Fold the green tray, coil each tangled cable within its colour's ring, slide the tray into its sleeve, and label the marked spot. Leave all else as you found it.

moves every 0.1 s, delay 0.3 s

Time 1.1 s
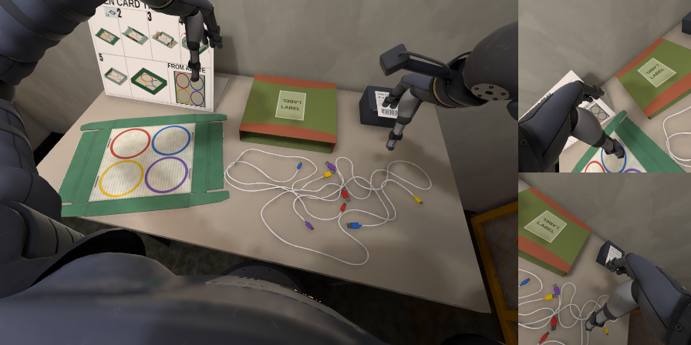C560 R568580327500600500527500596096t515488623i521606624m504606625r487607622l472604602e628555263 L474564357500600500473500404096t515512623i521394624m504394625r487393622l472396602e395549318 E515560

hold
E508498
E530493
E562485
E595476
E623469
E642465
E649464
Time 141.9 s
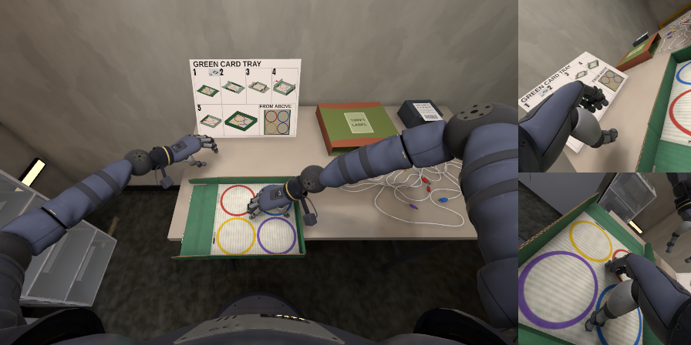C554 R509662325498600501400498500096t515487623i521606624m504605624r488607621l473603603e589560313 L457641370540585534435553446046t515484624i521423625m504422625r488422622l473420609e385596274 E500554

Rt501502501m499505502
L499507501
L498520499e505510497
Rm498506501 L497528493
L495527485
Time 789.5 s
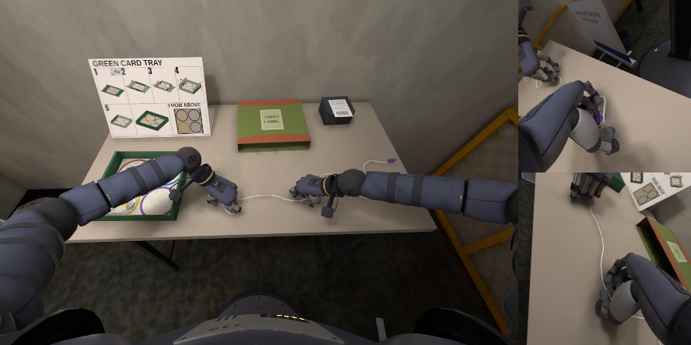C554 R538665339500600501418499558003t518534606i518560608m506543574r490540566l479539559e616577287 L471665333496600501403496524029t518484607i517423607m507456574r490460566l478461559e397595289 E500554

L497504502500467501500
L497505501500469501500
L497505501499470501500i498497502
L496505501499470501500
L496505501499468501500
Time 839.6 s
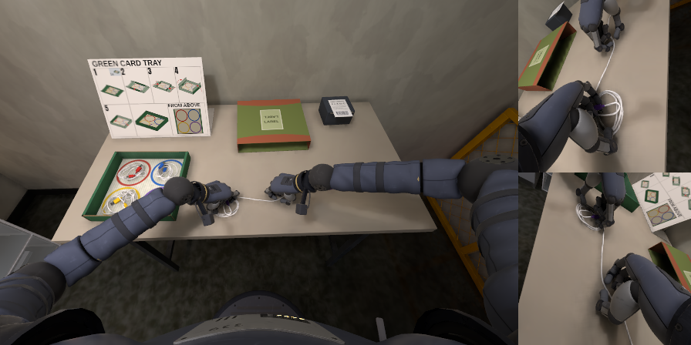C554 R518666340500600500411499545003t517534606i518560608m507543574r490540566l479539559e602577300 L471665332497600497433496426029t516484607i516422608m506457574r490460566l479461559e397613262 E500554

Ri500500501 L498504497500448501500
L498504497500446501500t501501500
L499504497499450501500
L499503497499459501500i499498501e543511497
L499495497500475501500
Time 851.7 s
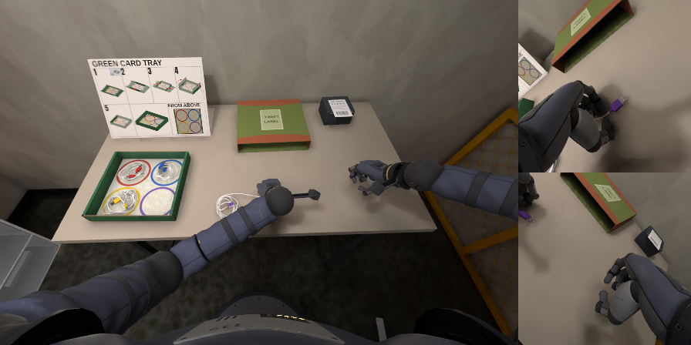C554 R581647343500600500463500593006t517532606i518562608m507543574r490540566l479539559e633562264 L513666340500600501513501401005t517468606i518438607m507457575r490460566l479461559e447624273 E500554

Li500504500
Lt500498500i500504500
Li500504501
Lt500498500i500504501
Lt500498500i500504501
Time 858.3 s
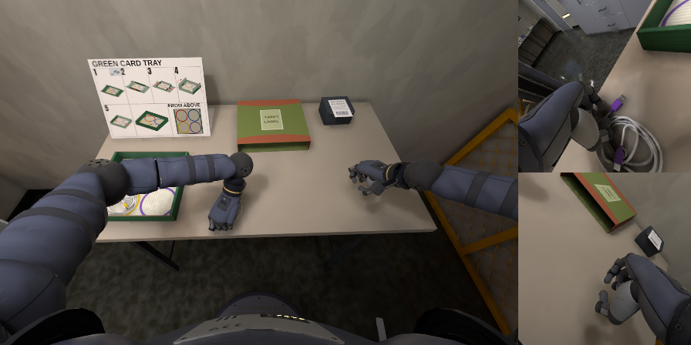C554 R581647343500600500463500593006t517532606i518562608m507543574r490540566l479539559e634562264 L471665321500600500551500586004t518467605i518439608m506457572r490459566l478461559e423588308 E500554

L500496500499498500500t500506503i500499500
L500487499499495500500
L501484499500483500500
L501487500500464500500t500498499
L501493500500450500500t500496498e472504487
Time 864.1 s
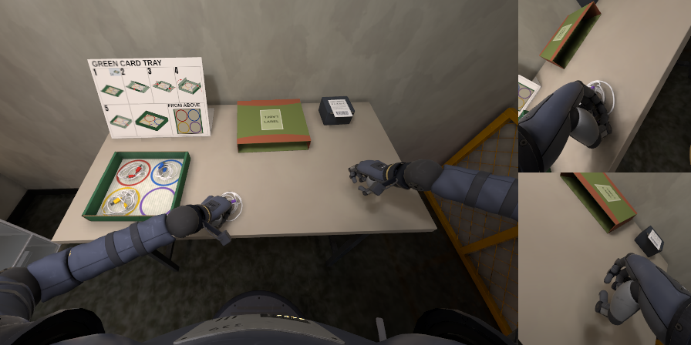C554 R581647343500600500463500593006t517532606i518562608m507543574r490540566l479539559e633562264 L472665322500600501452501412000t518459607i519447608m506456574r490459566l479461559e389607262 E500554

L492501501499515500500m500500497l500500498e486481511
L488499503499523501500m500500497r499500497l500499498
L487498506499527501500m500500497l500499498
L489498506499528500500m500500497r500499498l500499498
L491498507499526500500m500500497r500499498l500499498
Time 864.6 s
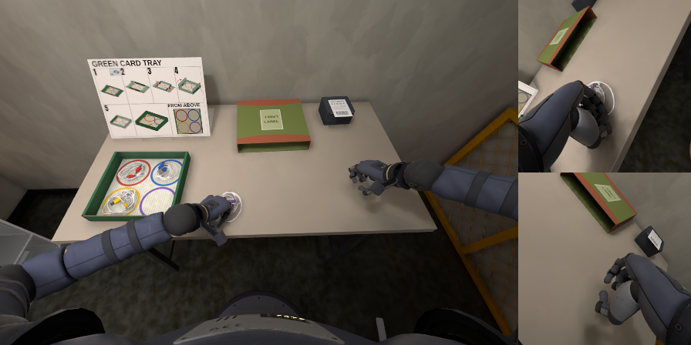C554 R581647343500600500463500593006t517532606i518562608m507543574r490540566l479539559e633562264 L471665322501600501444501417000t518460607i519447608m507456569r491460561l479461555e387604264 E500554

L493498507500524500500
L495498507500522500500r500499499
L495499506500522500500
L496499506500522500500
L497499506500524499500
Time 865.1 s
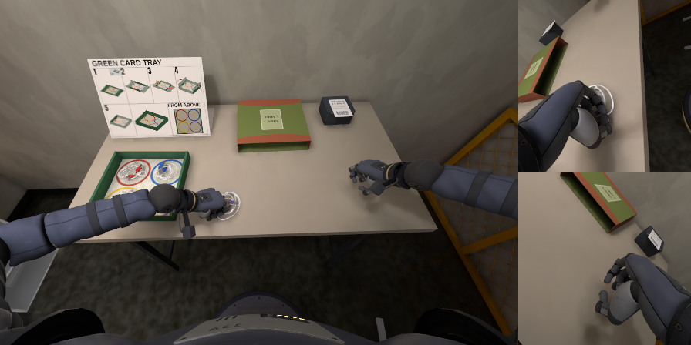C554 R581647343500600500463500593006t517532606i518562608m507543574r490540566l479539559e634562263 L466664325500600500412500452000t518460607i519447608m507456565r490459558l478459552e381590274 E500554

L498498506499526499500
L498498508500530500500
L499498509500534500500
L500497510500539500500
L500496510500544500500
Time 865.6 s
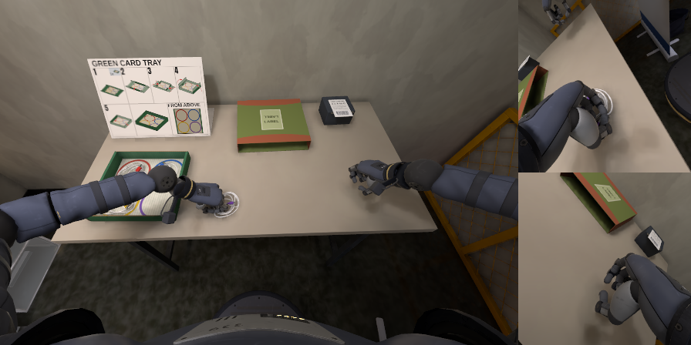C554 R581647343500600500463500593006t517532606i518562608m507543574r490540566l479539559e634562263 L464664329500600500400500493000t518460607i519447608m507456565r490458558l478459552e384586282 E500554

L499497511500548500500e538498534
L499498511500550500500e543495535
L501499510500552501500e547494533
L503500508500554501500e549494529
L505500508500555501500e549493525
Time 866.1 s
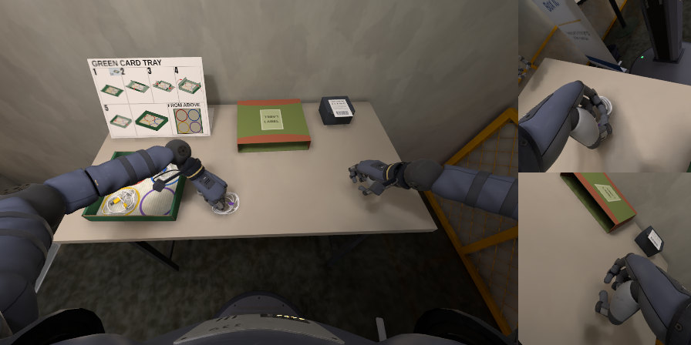C554 R581647343500600500463500593006t517532606i518562608m507543574r490540566l479539559e634562263 L463662334500600500421500562000t518460607i519447608m507456565r490458558l478459552e399588296 E500554

L508501508501555501500e546492520
L510501507501552501500e540493515
L509501506501546501500e531494510
L507501504500534501500e521495506
L504500502500517500500
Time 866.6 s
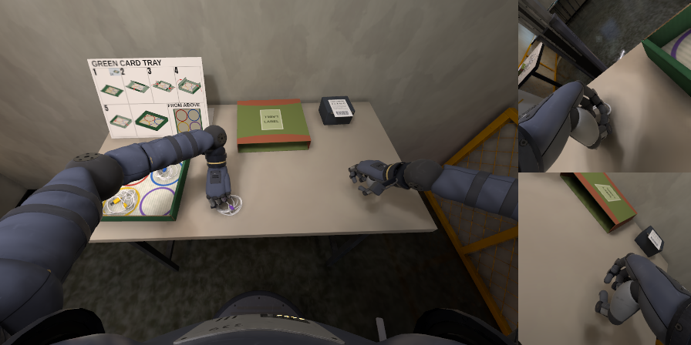C554 R581647342500600500463500593006t517532606i518562608m507543574r490540566l479539559e633562263 L466662338501600500507500600000t518460607i519447608m507456565r490458558l478459552e423584310 E500554

hold
hold
hold
hold
hold
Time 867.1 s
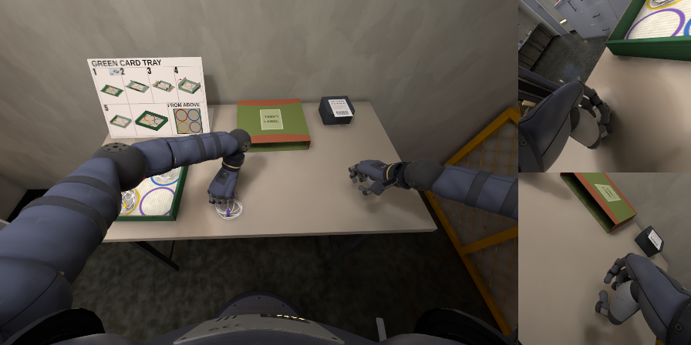C554 R581647343500600500463500593006t517532606i518562608m507543574r490540566l479539559e633562263 L469662340500600500554500584000t518460607i519447608m507456565r490458558l478459552e433582313 E500554

hold
L499500498500501500500
L495499491500508500500
L491499484500514500500
L494499479500514500500
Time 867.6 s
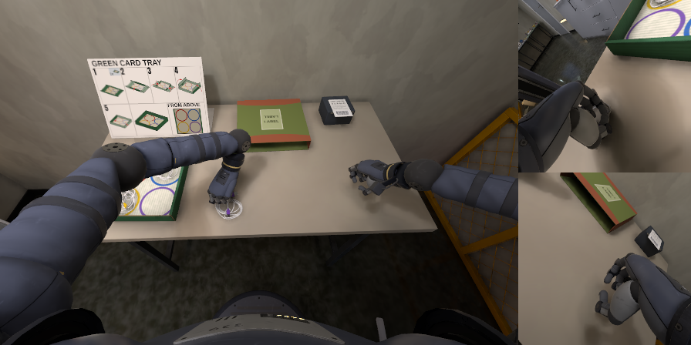C554 R581647343500600500463500593006t517532606i518562608m507543574r490540566l479539559e634562263 L469662340500600500554500584000t518460607i519447608m507456565r490458558l478459552e432582313 E500554

L498500479500511500500
L501500486500506500500
hold
hold
hold
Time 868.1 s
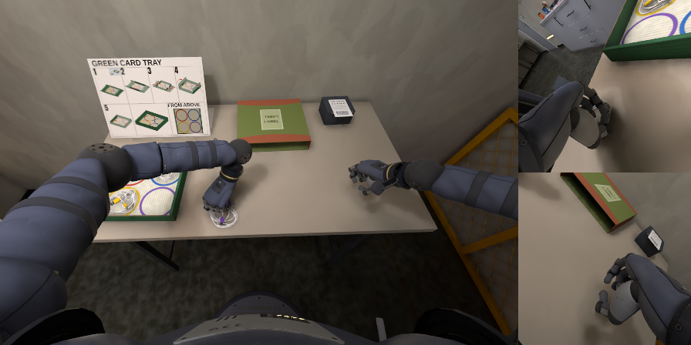C554 R581647343500600500463500593006t517532606i518562608m507543574r490540566l479539559e634562264 L467662332500600500569500572000t518460607i519447608m507456565r490458558l478459552e426581312 E500554

hold
hold
hold
R486500493499503502500t500503500i500497500
R471501484498505505500t500505500i500495500
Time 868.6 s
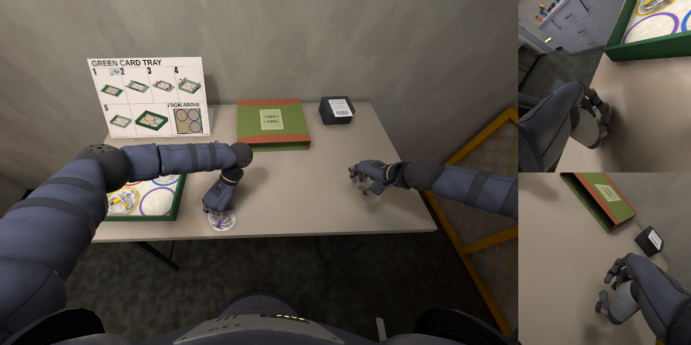C554 R581647343500600500463500593006t517532606i518562608m507543574r490540566l479539559e634562263 L467662331500600500570500571000t518460607i519447608m507456565r490458558l478459552e426581312 E500554

R459502478497505507500i501495500
R453503476497506509500i501495500
R451503476497506509500i501495500
R450503477497506509500t500501500i500495500
R450504478498506509500t500502500i500496500e489521512
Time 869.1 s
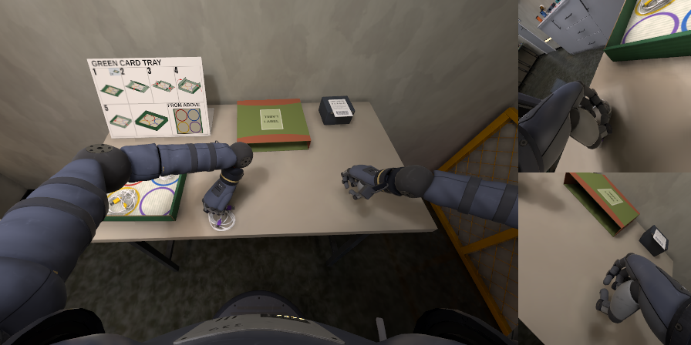C554 R567648336492600497469500595000t517536606i518557608m507543574r490540566l479539559e632567264 L467662331500600500570500571000t518460607i519447608m507456565r490458558l478459552e426581312 E500554

R449504478498506510500t500503500
R449504479498506510500t500504500
R449505479498506510500t500504500
R449505479498507511500t501501499i501497498
R449506479498507512500t501502498i501496498m500500498r500501498l500500498e475536506
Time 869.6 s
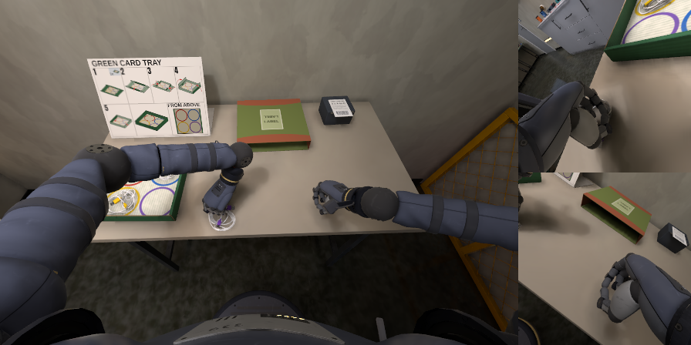C554 R543650325476597495479500598000t517539607i519552608m507543574r490540566l479539559e628576269 L467662331500600500570500571000t518460607i519447608m507456565r490458558l478459552e426581312 E500554

R449506480499506511500m500500497r500500497l500500497
R449507482499505510500m500500497
R448508484499505509500t500502499m500500497r500500497l500501498
R447509486500505508500e460537500
R447510488500503506500m500501498r499501498l500501499e456532503
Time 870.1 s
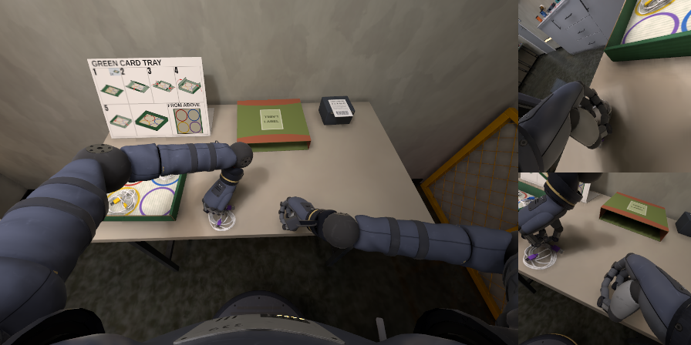C554 R512652313455589496492500600000t518540606i520551608m507543571r491540563l479539557e612599273 L467662331500600500570500571000t518460607i519447608m507456565r490458558l478459552e426581312 E500554

R448512492500501503500e453528504
R452516496i500498499e455524503
R459518498e460518501
R472517499t500501499e472512499
R484514500e483507499
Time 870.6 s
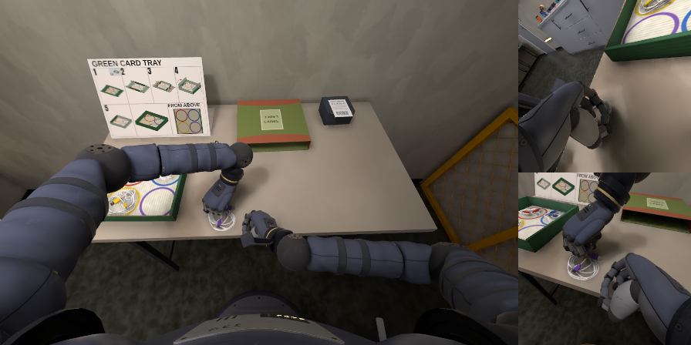C554 R486657308446584498498500600000t518540606i520551608m507544568r490541561l478540555e593614274 L467662331500600500570500571000t518460607i519447608m507456565r490458558l478459552e426582312 E500554

R495508506e494502502
R502503512i501498498e501497505
R505501515t501504498i501497497m500500499r500501499l501500499e504495507
R505500515t501505498i501496497m500500498r500501498l501500498e504495507
R505500515i500496498m500500497r500501498l500501498e504495506
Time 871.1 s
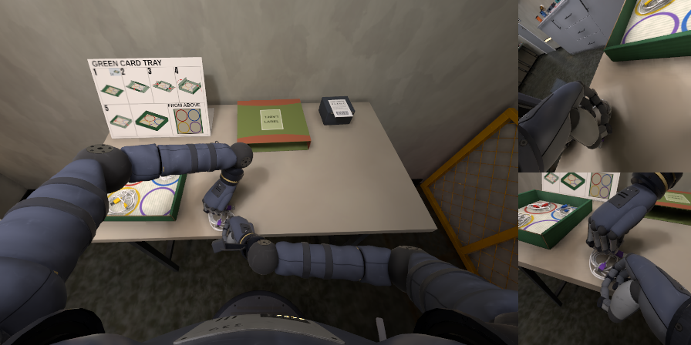C554 R473665309446584499497500600000t517539606i519551608m507544568r490541561l478540555e580619275 L467662331500600500570500571000t518460607i519447608m507456565r490458558l478459552e426581312 E500554

R505500515r500501498l500501498e503495506
R504500515e502495507
R503500514r500500499e501496507
R502500510m500501499r500500499e501497504
Re501499502
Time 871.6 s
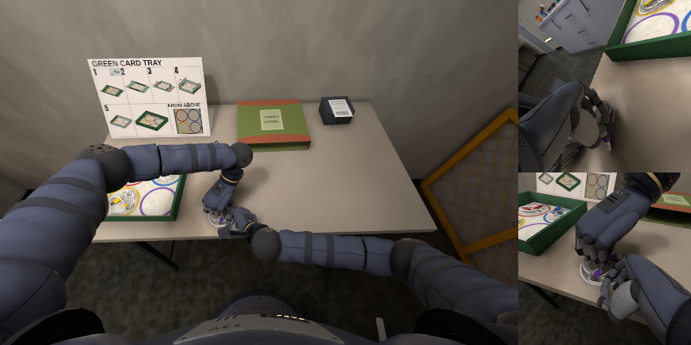C554 R475665317446584499497500600000t517540606i519550607m507544565r490542558l478541553e582617278 L467662331500600500570500571000t518460607i519447608m507456565r490458558l478459552e426582312 E500554

hold
hold
hold
hold
hold
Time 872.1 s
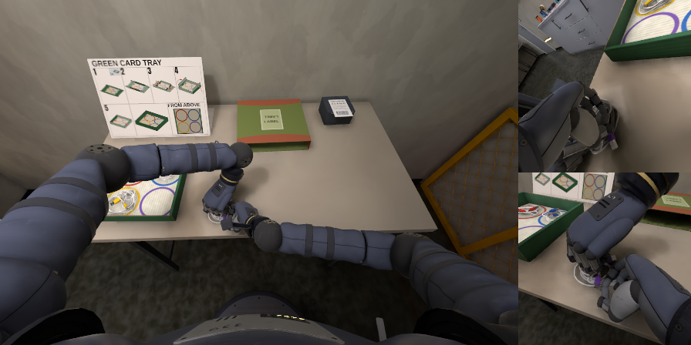C554 R476665320446584499497500600000t517540606i519550607m507545564r490542557l478541552e582616280 L467662331500600500570500571000t518460607i519447608m507456565r490458558l478459552e426581312 E500554

Lt500496497i500503498m500500501l500500501
Lt500501498i500498499m500501503r500501504l500500503
Lt499506499i499493500m500501507l500501503
Lt500507499i499492500m500500505r500501507l501502505
Lm500500503
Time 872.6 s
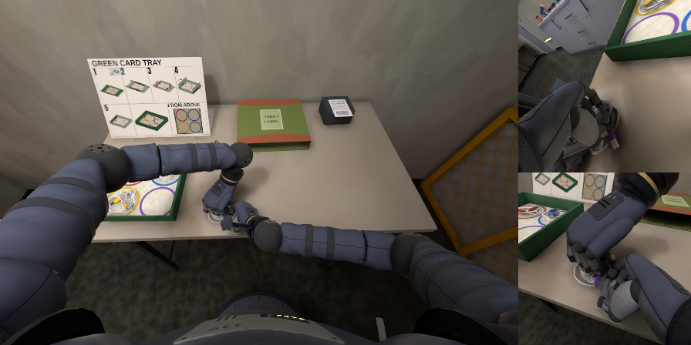C554 R476665320446584499497500600000t517540606i519550607m507545564r490542557l478541552e582616280 L467662331500600500570500571000t518460607i519447608m507456565r490458558l478459553e426581312 E500554

Lm500500502r500501503l501501503
Lt500501501m500500502r500500502l500500502
Lm500500502
Lm500500502
hold
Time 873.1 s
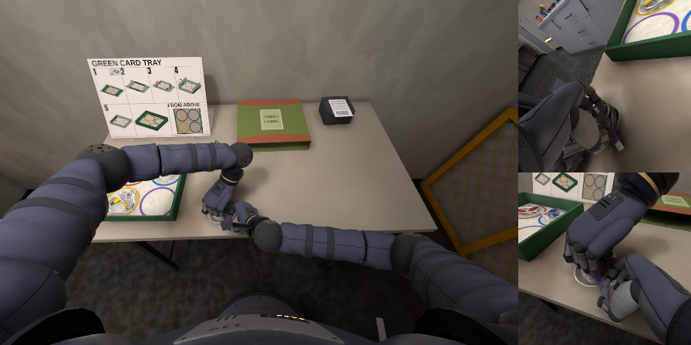C554 R476665320446584499497500600000t517540606i519550607m507545564r490542557l478541552e582616280 L467662331500600500570500571003t518467606i518439608m507457571r490460565l479461558e426581312 E500554

hold
R502499496
R505497490
R513492490 L500492500500496500500
R523486495500499498500 L500481500500489500500
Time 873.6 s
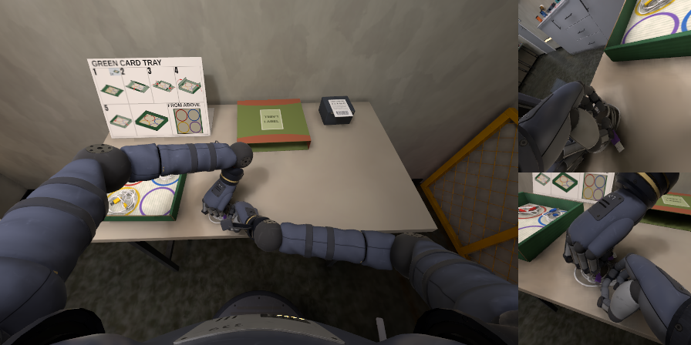C554 R476665319446584499497500600000t517540606i519550607m507545564r490542557l478541552e582616279 L467662331500600500570500571004t518467607i518439608m507457574r490460566l479461559e426581312 E500554

R533482501500496494500e529479509 L499479501500475500500
R540481504501493489500e532470515 L497486500500459500500
R545485508502490485500t500502499i500499499m500500501e534465516 L495493500500450500500
R548490511502486483500m500499502r500500501l501499501e533462515 L494495501500447500500
R549494514503482481500m500499503r500499502e531459515 L494496500500447500500e465503483
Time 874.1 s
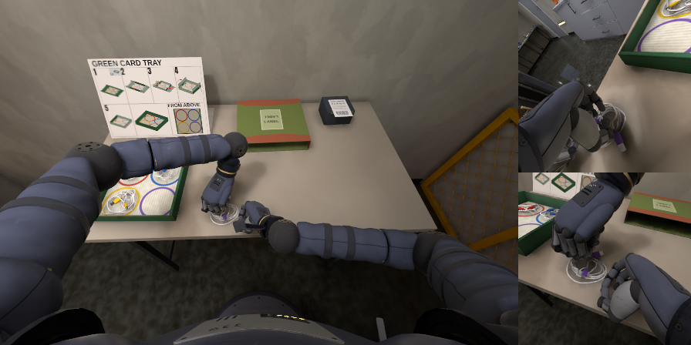C554 R490658317453588497492500600000t517540606i519550607m507545564r490542557l478541552e594609281 L466655331500600500541500591004t518467607i518439608m507457574r490460566l479461560e420580311 E500554

R548496518506479479500l500499502e526458514 L495496500500447500500e462502479
R543498520507478480500r500500502l500500501 L495497500500447499500e459502474
R536499519508479482500r500500501l500500501 L494497500500447499500e458501470
R524499513506485487500 L493497499500447500500e458499466
R511499506t501501499m499500501 L494497498500447500500e459496464
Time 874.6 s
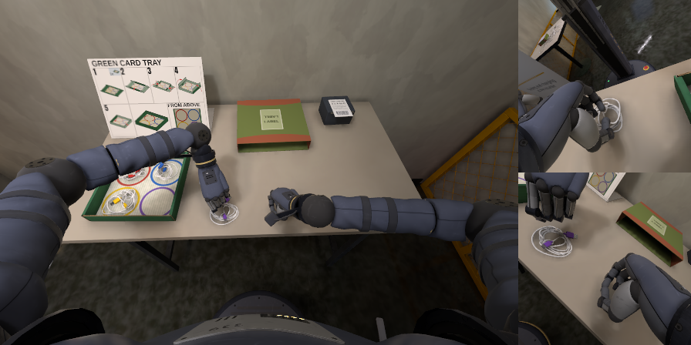C554 R517655325488599495460499592000t517540606i519551608m507544567r490541560l478540554e609588288 L463652332500600500447500585004t518467607i518439608m507457574r490460566l479461560e402582301 E500554

Ri501499499 L495497498501448499500e463493465
R500500500500500500500m500500501 L495498498501451499500
L496498498500457500500
L497499498500463500500
L497499499500467500500
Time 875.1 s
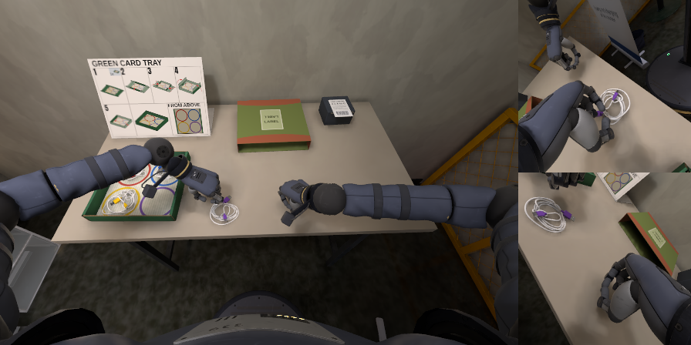C554 R524655329500600500448500586000t518539606i520551607m506544568r490541560l478540555e612582289 L461651331500600500401500514004t518467607i518439608m507457574r490460566l479461560e385581287 E500554

Ri500498499 L497499498500470500500
L497499498500472500500
L498499498500473500500
Rt500502499 L497500499500473500500
L498499500501475500500
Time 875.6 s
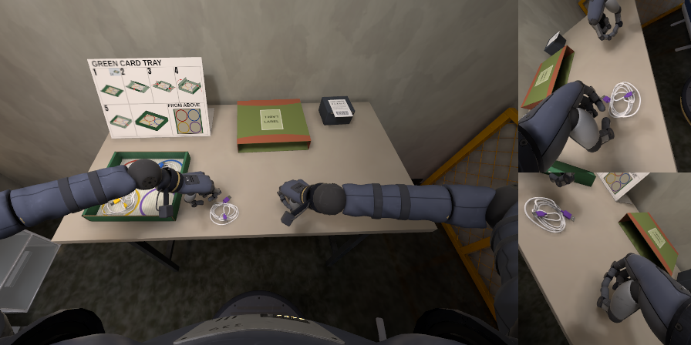C554 R524655329500600500448500586000t518539606i520551607m507544568r490541560l478540555e612582289 L459650330500600500412499453004t518467607i518439608m507457574r490460566l479461560e376578277 E500554

L498499500501482500500
hold
hold
L500500501500500500500
hold
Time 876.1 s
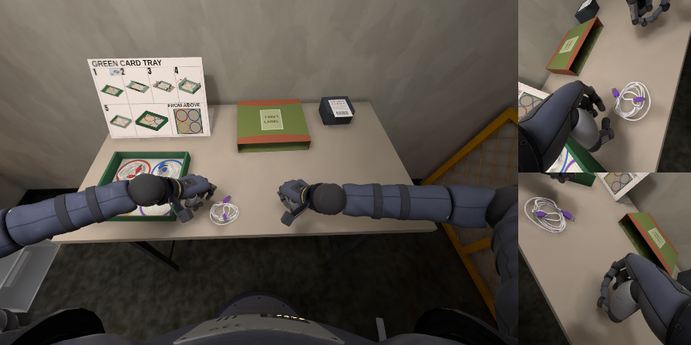C554 R524655329500600500448500586000t518539606i520551607m507544568r490541560l478540555e612583289 L458650330500600500438500422004t518467607i518439608m507457574r490460566l479461560e375582271 E500554

R497500499499502501500 L501500500500502500500t499505500i499495500
R488502496497510507500 L503501502500510500500
R478504494494518513500 L505502505500517500500t500504500
R470505492493525519500 L506502507500522500500i500499500
R465506490494530522500 L507503508499525500500
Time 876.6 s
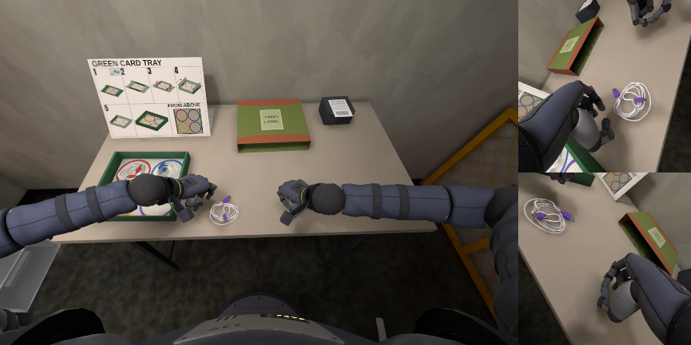C554 R521655328496600498453500588000t518539606i520551607m507544568r490541560l478540555e611585289 L458650331500600500433500426009t517471607i517435608m507457574r490460566l479461560e376582272 E500554

R463506489496532524500e478545478 L507503508500526500500
R464506489498531524500e475544474 L507503507500525500500
R469505491501527521500e474541472 L508504507500526500500
R475504492502521517500 L509505507500529500500
R486502496502512510500 L511506508500532500500
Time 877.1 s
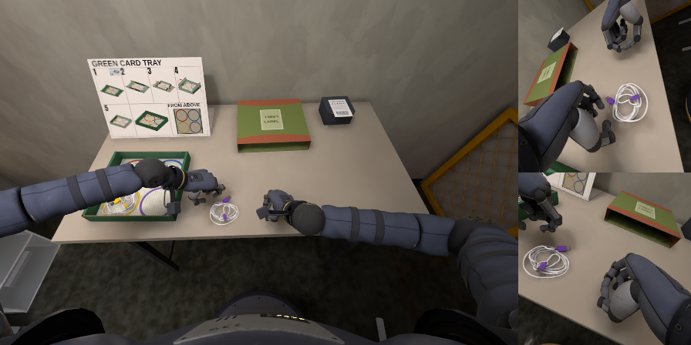C554 R502658324456590502504500600000t518539606i520551607m507544568r490541560l478540555e600605279 L462652334499600500408499461011t518472607i517434608m507457574r490460566l479461560e379578281 E500554

L514507509500536499500
L517510508500541499500
L519513508500544500500e546510534
L519515507500541500500e549507533
L517514505501534500500
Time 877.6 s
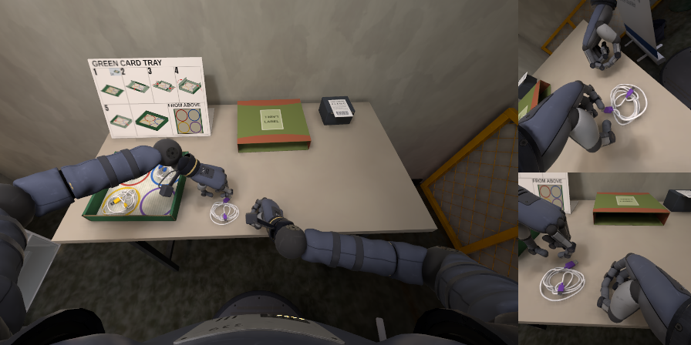C554 R495658322444582514524500597000t518539606i520551607m507544568r490541560l478540555e594614272 L468656339500600500402500522011t518472607i517434608m507457574r490460566l479461560e393584294 E500554

Rt500501499i500499499 L509508502501520500500
R499499499 L502502500500507500500
hold
hold
hold
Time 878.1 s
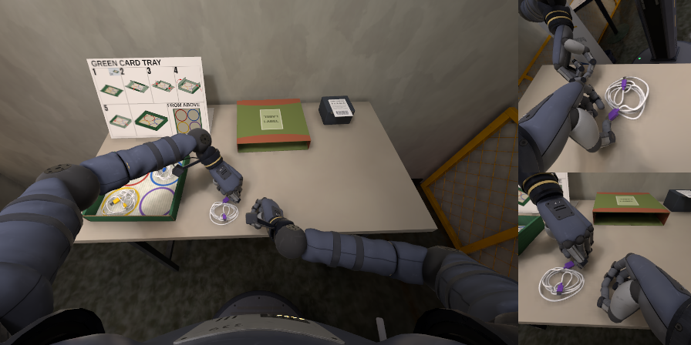C554 R494658322444582514524500597000t517539605i520551607m507544568r490541560l478540555e594614272 L474661341500600500424500565011t518472607i517434608m507457574r490460566l479461560e410586304 E500554

R499501501t500502500 L501501500
R489503502 L500506500500499500500
R478505503 L499510499500498500500
R473506504e474507508 L498511498501498500500
R475506504 L498510498501498500500
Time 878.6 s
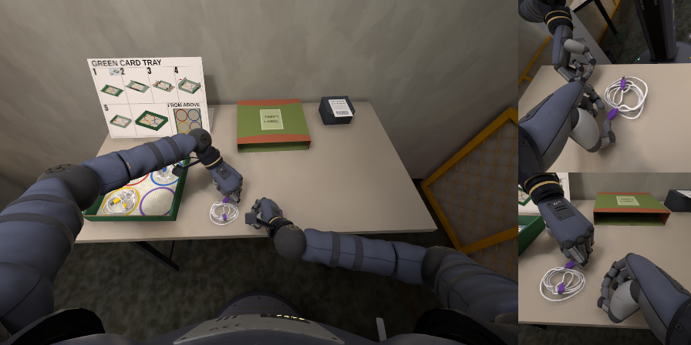C554 R494658322444582514524500597000t517539606i520551607m507544568r490541560l478540555e593615272 L475661341500600500424500565011t518472607i517434608m507457574r490460566l479461560e411586304 E500554

R485503503i500498499 L499506499
R495502500
R500500500
L500502500
Lt500496500i500503501
